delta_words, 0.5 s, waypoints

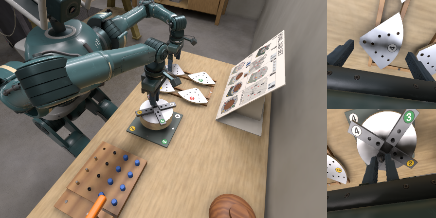R -10 498 489, 0 100 -1, -41 -1 -91, 16. L 83 559 832, 0 100 0, -40 1 -92, 110. Base. Camera 617, 4 75 67, 100 -5 0

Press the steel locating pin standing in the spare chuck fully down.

R right 5 up 12 away 11 tipaway 0 L right 0
